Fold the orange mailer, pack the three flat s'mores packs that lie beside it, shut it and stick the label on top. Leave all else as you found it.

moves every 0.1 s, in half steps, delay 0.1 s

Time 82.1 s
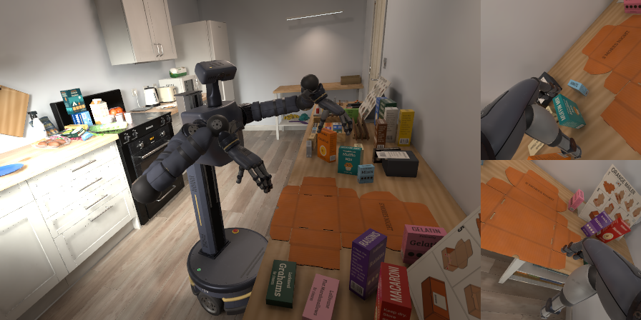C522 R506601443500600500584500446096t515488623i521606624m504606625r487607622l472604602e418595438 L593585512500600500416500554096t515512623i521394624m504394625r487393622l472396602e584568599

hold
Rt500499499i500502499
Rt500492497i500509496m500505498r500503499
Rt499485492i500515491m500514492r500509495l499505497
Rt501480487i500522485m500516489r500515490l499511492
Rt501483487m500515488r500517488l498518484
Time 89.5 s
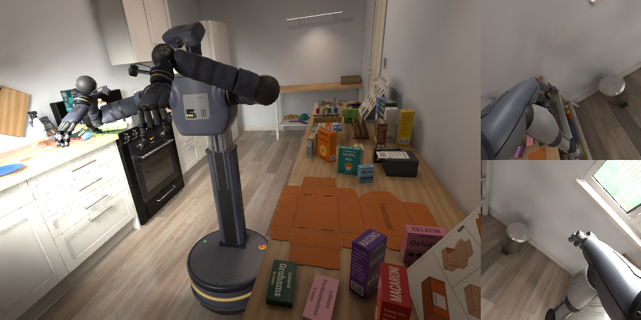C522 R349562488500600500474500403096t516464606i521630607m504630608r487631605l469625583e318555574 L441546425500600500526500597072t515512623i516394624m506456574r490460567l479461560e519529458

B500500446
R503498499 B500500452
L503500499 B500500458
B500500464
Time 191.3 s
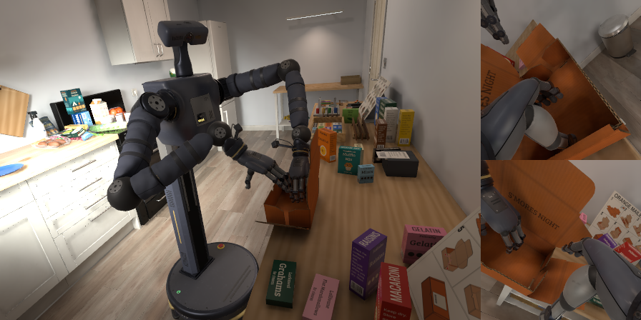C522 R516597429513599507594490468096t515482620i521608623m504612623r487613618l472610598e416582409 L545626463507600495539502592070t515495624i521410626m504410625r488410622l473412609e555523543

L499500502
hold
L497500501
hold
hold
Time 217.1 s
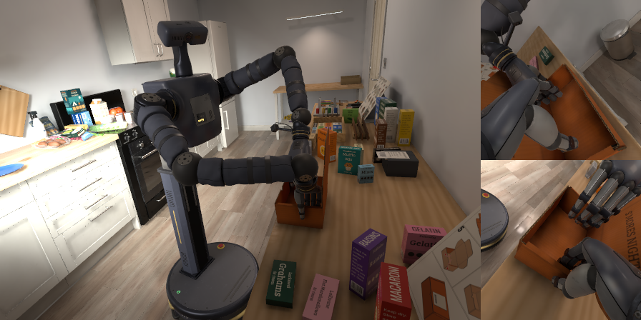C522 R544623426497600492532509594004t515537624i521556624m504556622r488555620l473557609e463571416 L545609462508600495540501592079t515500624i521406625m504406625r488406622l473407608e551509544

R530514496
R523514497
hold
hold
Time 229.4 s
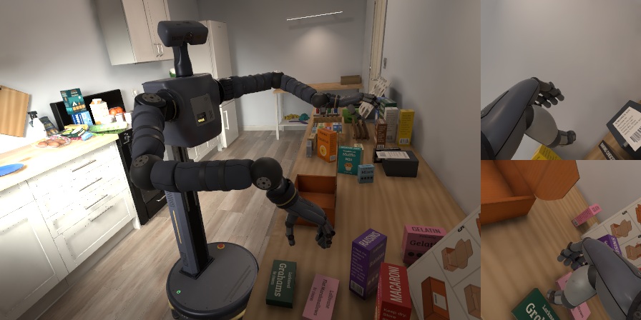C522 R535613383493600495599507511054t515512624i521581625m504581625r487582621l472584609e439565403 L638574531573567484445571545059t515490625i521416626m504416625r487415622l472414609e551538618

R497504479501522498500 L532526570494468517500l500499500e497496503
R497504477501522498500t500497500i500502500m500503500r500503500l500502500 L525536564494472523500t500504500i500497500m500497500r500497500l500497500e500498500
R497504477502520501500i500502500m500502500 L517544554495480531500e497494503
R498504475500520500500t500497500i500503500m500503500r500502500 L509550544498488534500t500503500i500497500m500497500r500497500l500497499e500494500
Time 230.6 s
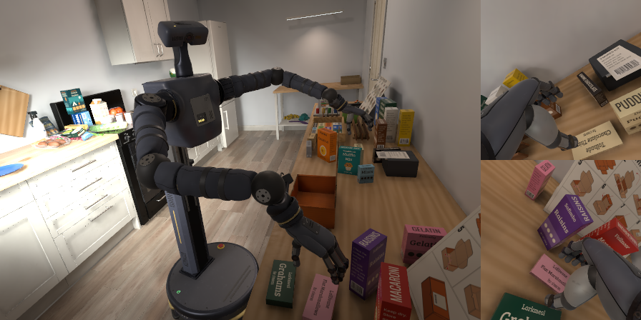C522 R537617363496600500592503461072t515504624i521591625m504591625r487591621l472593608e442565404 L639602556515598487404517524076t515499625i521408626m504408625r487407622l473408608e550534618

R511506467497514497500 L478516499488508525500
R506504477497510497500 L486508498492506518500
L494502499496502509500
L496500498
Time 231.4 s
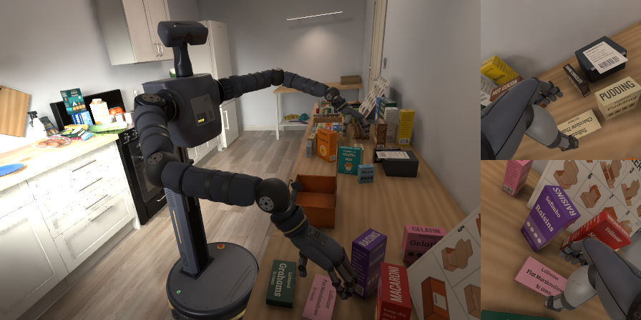C522 R539618356499600499588500453076t515502624i521592626m504593625r488593621l473592608e447565405 L634605555497598479404503528078t515500625i521407626m503406625r487406622l472405607e551535618

R500512500 L502528501503500499500t500499500
R499526497 L504556502t500501500i500501500l500501500
R499534497500498500500 L505572503504500500500t501500500i499500500
R501534498 L506574501504500500500t500496500i499502500m500502500r500501500l500501500e518520471
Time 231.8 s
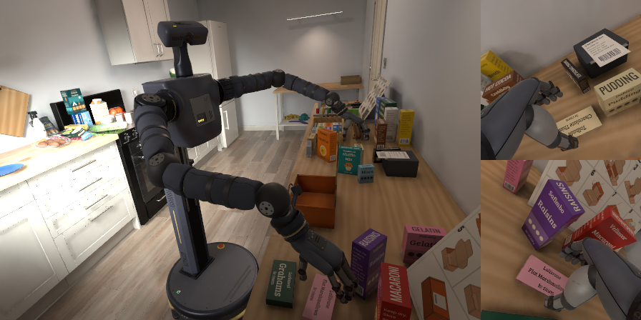C522 R539621356499600499588500453076t515502624i521593626m504593625r488593621l473592608e448566406 L635613556497598481404503528078t515500625i521407626m504407625r487407622l472406607e552537616

R500534500 L505570503504500500500t500498500m500501500e517520468
R498534499t500502500i500497500m500497500r500498500l499500500 L504566502505500498500t500501500i500499500r500504500l500502501
R498534499t501505500i500498500m500499500 L502556501t500497500i500502500m500502500
R500532500t500502500m500498500 L500542500t500498500i500503500m500503500l500502501
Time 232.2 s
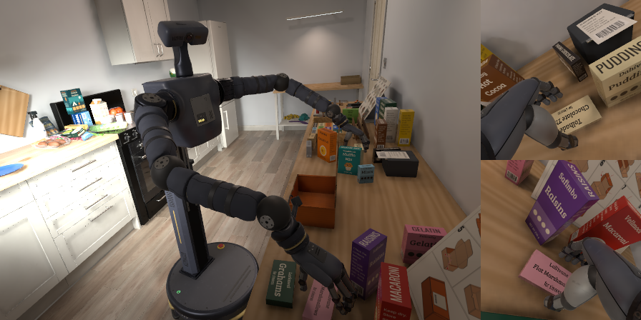C522 R539629356499600499589500454074t515502624i521591625m504591625r488592621l473591608e450569408 L636628556498599485404502528076t515499625i521408626m504408625r487409622l472407608e555541610

R500522500i500499500 L500524500t500498500i500503500
Rt500499500 Lt500503500i500498500m499500500
Lt500497500i501500500m500501500
Rt500503500i500497500m500496500r500496500l500497500 Lt500493500i500503500m500502500r500504500l500504501
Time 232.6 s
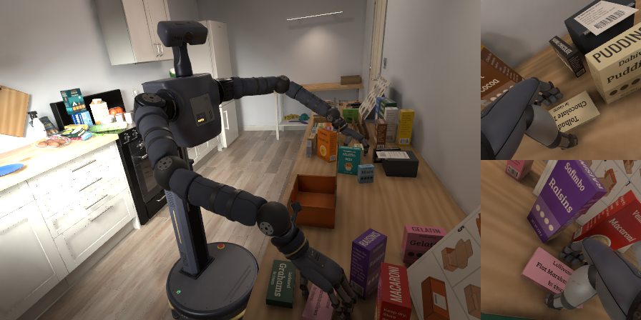C522 R539631356500600499589499453071t515505624i521590625m504591625r488591621l472590609e451570409 L636631556498599484404503528071t515496625i521409626m504411625r487411622l472409608e556544608

Rt500512500i500489500m500488500r500488500l500489500
Ri500488500r499487500
Rt500512500i500488500m500488500r499488500l500493499 Lt500493500i500502500m500504500r500503500l500503500
Rt500509500i500495500m500495500r500495500 Lt500493500i500503500r500503500
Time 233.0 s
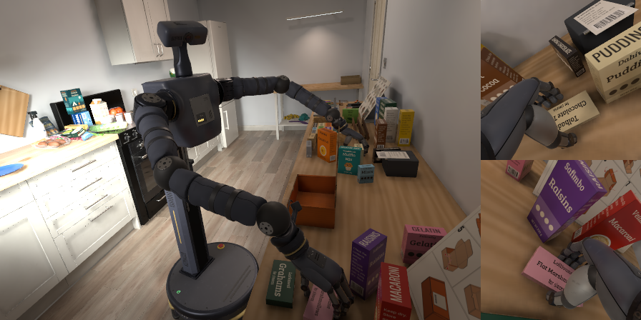C522 R539631356500600499589500453055t515511624i521581626m504580625r487580621l473579609e451570409 L636631556498599484404503528066t515494625i521413626m504412625r487414622l473413609e556544608

Rt500499500i500495500m500501500r500501500l500498500 Lm500504500l500502500
Rt500501500i500499500m501500500r501500500l500497500 Lt500493500i500503500m500504500r500503500l500502500
Rt500506500i500497500m500498500r500499500 Lt500493500i500503500m500504500r500503500l500503500
Rt501510499i500496499m500496499r500499500 Lt500493500m500504500r500503500l500503500
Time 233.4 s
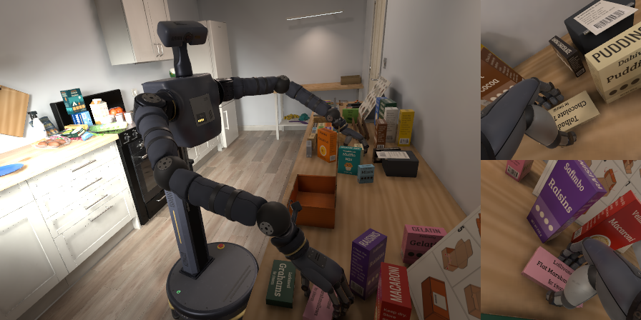C522 R539631356500600499589499454054t515510625i521579626m504579625r487579621l473577609e451570409 L636631556498599485404502528061t515491625i521416626m504415625r487417622l473415609e556544608

Lt500492500i500503500m500504500r500503500l500503500
Ri500495499r500499500l500498500 Lt500492499i500503499r500503500l500503500
Rm500497500 Lt500492499i500504499m500504500r500503500l500503500
Lt500492499i500504500m500505500r500504500l500504500
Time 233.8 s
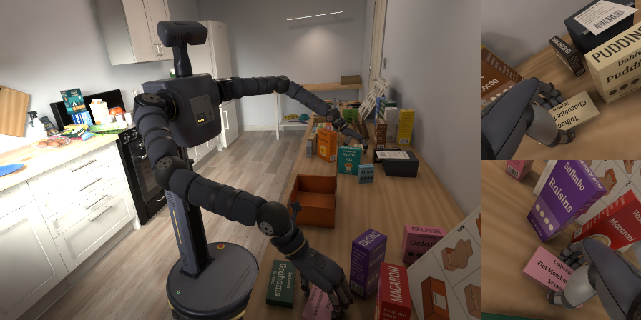C522 R539631356500600499589500454052t515511624i521579625m504578625r487578621l473575609e451570409 L636631556498599485404503528051t515486625i521420625m504419625r487421622l473420609e556544608

Lt500493499i500504500m500505500r500502499l500504500
Lt500492499i500505500l500504500
Lm500504500
R498506499 L499504502
R500484500 L499486502
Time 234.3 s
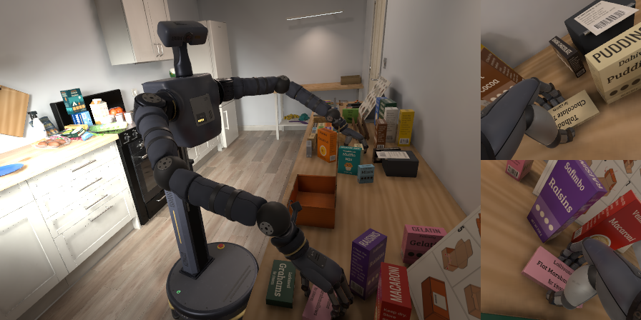C522 R539631356500600499589500454052t515511624i521578625m504578625r487578621l473574609e451570409 L636631556499599484404503528048t516485624i521422625m504421625r487422621l473425609e556544608

R499458506 L499462502
R496448538504506502500t499510499i499495500m501496499r500499500 L500440500
R492456575506512505500 L498434504
R494466599509516504500e457494484 L498432504e492470518
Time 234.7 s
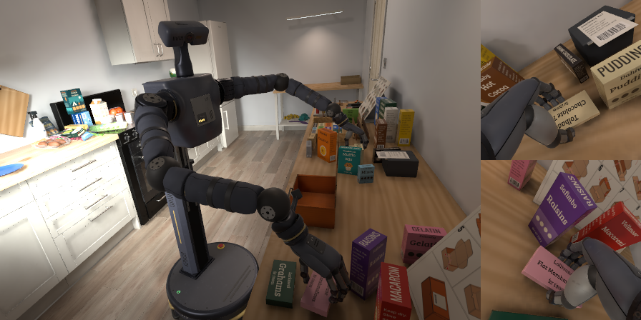C522 R538624361498600500587502451052t515512624i521578625m504578625r487578622l473574609e447569406 L636623556498599485404502528048t516485624i521422625m504422626r487422621l473425609e555541611

R503470605509516500500 L501434503e491468516
R511474606510510498500 L501440503
R515476606509504495500 L500444500
R518474605507502494500 L499450497
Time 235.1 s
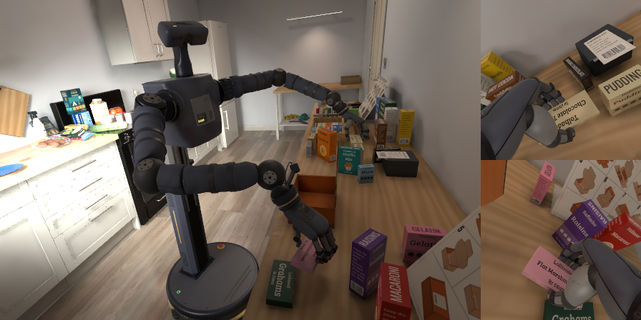C522 R539618384499600507582505443052t515512624i521578625m504578625r487578622l473574609e439569404 L636609557498599485404503528048t516485624i521422625m504422626r487422621l473425609e552535615

R520474606507500494500 L497458497
R522476605505498494500 L494468493
R523480608503496495500 L493474490
R521482608498494499500e534506513 L494476489t499491499
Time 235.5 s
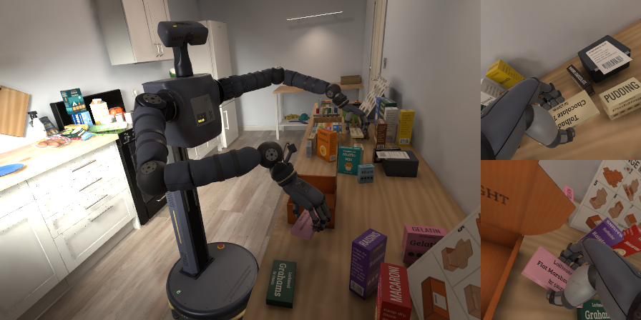C522 R544612407504599510583502444051t515512624i521578625m504578625r487578622l473574609e441571405 L636601556498599485404502528048t516485624i521422625m504422626r487422621l473425609e551533617

R521484608493492501500e543502516 L494476489
R521486608490490502500 L494476489
R520490610489490504500 L493476490
R520492610490490507500 L493474490
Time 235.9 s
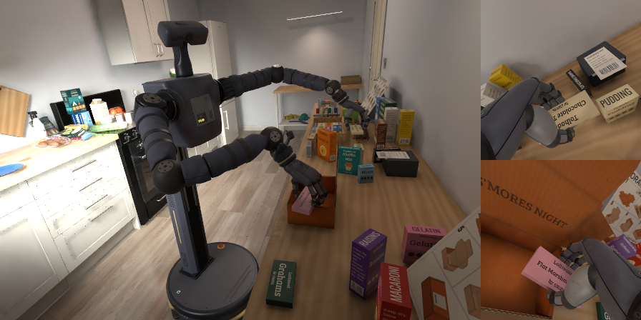C522 R548609430503600505586500449051t515512624i521578625m504578625r487578622l473574609e449573409 L634596554498599485404502528048t515485624i521422625m504422626r487422621l473425609e551531617

R520494606490490507500 L493478492
R513496568492492503500 L496486494
R504498526 L499494497
hold
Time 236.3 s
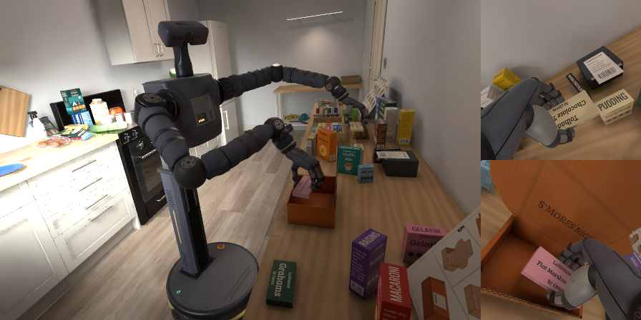C522 R551608448499600498589500454052t515512624i521578625m505578625r487578622l473574609e462574416 L634592552498599484404502528048t515485624i521422625m504422626r487422621l473425609e550530617

hold
hold
L499500502
R502498501
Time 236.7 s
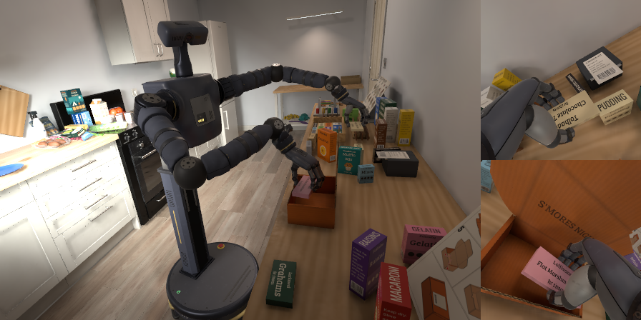C522 R551608448499600498589500454052t514512624i521578625m505578625r487578622l473574609e462574417 L633592552498599485404502528048t515485624i521422625m504422626r487422621l473425609e550530617

hold
hold
R500500500
Lm500504499r500500501
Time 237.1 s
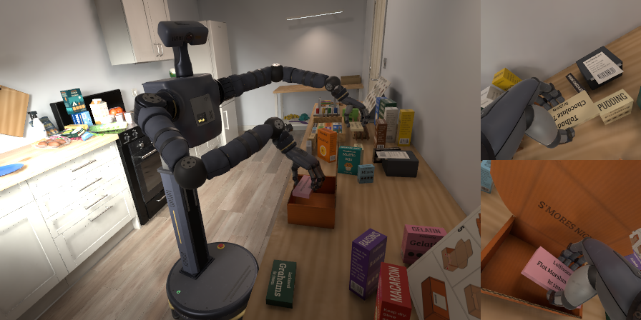C522 R551608448499600499589500454052t514512624i521578625m505578625r487578622l473574609e462574417 L633592552498599485404502528048t515485624i521422625m504422626r487422621l473425609e550530617

hold
R505514498500502500500
R520544496e507510510 Lr500502500
R525568494500504500500e508518517
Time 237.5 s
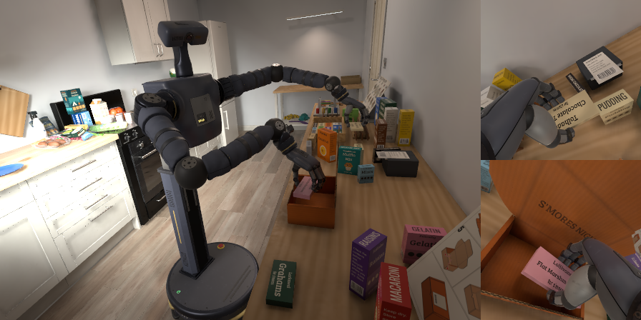C522 R552611448499600499588500453052t514512624i521578625m505578625r487578622l473574609e462575417 L633592552498599485404502528048t515485624i521422625m504422626r487421622l473425609e550530617

R519578493e501526518
R508576497
R501568498
R498552499
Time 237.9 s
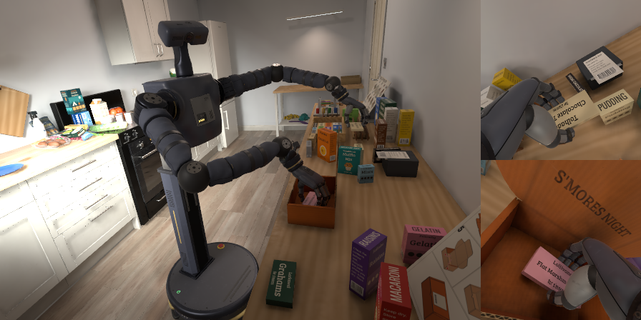C522 R556625447499600499588500452052t514512624i521578625m505578625r487578622l473574609e463580421 L633592552498599485404502528048t515485624i521422625m504422625r487422622l473425609e550530617

R498532499t501509500i501495500m499497500r500498500
R498520499t501505500i501498500m499498500r500499500
Rt500501500i501500500m500500501r500501500
Rt500499500i500502500m501502500r500502500l500502500
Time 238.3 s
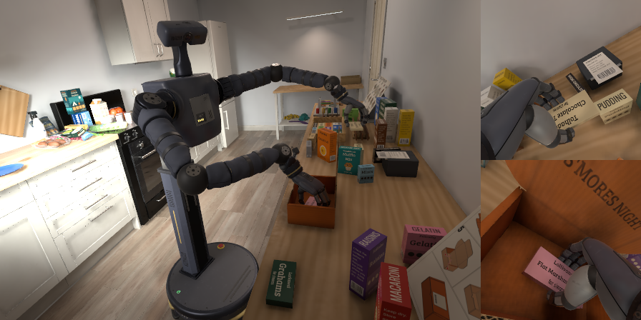C522 R556631447500600498588499452052t514511624i521578625m504578625r487577622l473574609e462582422 L633591552498599484404503528048t515485624i521422625m504422625r487422622l473425609e550529617

Rt500498500i500504500m501503500r500504500l500503500
Rt500497500i500505500m501505500r500505500l500505500
Rt501495500i500508500m500508500r500507500l500508500
Ri500509500m499508500l500509500
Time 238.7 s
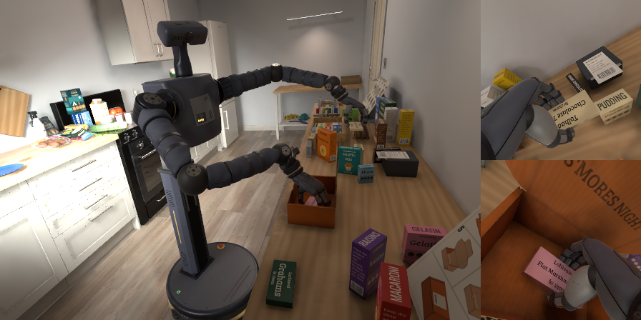C522 R556631447500600499588499452055t514510624i521579625m505580625r487582622l473578609e462582422 L633592552498599485404503528048t515485624i521422625m504422625r487422622l473425609e550530617

Rt502495501i500509501m499508501
Rt502494501i500508500
R496518500l500502500
R496500500t503494501l500502500 L491500481499502497500
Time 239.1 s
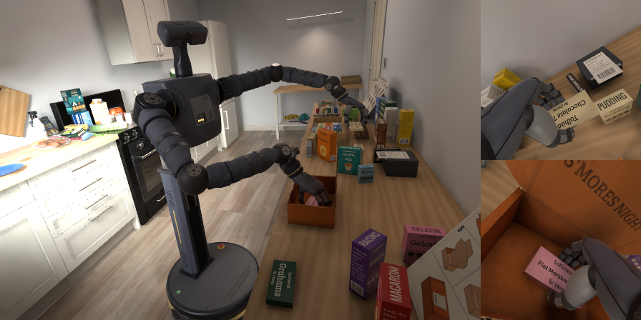C522 R556631447500600499588499452063t514510624i521588625m504586625r487586622l472586609e462582422 L633592552498599485404503528048t515485624i521422625m504422625r487422622l473425609e550530617

R496460500t503493500i500498500 L466498445498508495500
R496418500t501499500i500496500e508466482 L444496415500514491500e503486493
R492396503t499503500m500498500e512456479 L433492406501516489500e507484485
R484414492i500497500m500499499r500501500l500501500e499464478 L430494408500516491500e509488480
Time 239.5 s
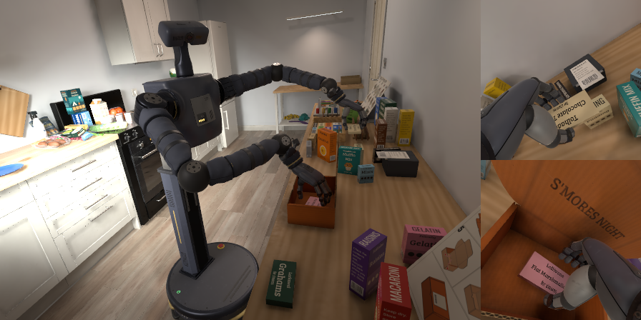C522 R556620447499600498588500452069t516504625i521587625m504589626r487586622l472588609e463579420 L625591539502599484406507535048t515485624i521422625m504422625r487422622l473425609e551529617

R477452469502498501500t499502500i500500501m500498500e478478472 L429500415503516495500e512490475
R471482447502496501500i500501501m500500499r500502500l500501500e457486465 L428504416505512498500e516488465
R470498436502494501500i500502500 L423508418505506503500e519486454
R469504433501494498500t500499500i500502500m500501500r500502500l500501500 L419512421507500510500
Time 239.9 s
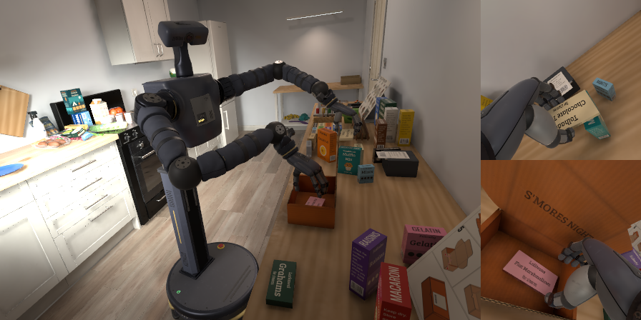C522 R550610439499600499589500454065t515507625i521587626m504587625r487587622l472590609e459574414 L610591521504599486411510544048t515485624i521422625m504422625r487422622l473425609e553526611

R468504435501494498500 L416518429511494514500
R469504437500494500500t500498500i500502500m500502501l500502499 L415522435515490516500
R471506438500494500500m500501500r500501500 L415524435514488517500e520484413
R470508436500496500500t500498500m500501500r500502500 L419524432510484516500e517488406
